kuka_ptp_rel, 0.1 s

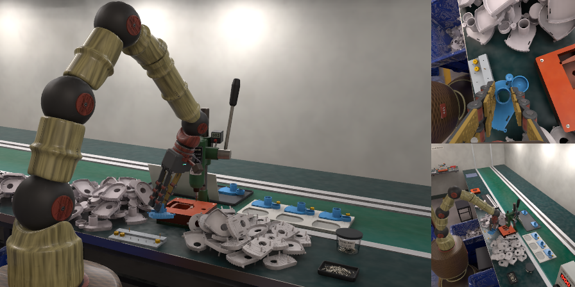R joints 9 18 12 106 24 56 -102, 533 19 108, -11 36 -93, 97 -18 -19, 28. Torso joints 71. Base. Camera -725 -763 596, 89 42 -20, 43 -90 3

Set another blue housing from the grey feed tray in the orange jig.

PTP_REL {A1 -1.06, A2 -0.88, A3 -0.39, A4 0.81, A5 -2.49, A6 0.10, A7 10.01}
GRIP(16.1)
